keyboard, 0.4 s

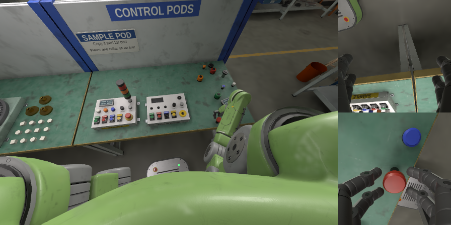R 354 719 326, 0 100 0, 46 0 -89, 38, tips 19 -27 147, 18 27 147, -18 27 146, -18 -26 146. L -586 647 -47, 3 95 32, -99 0 10, 126, tips 18 74 147, 18 -74 147, -18 -74 147, -18 74 147. Base. Head -10 62. Camera 771, 0 88 47, 100 0 0

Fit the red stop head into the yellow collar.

R> f2 s1
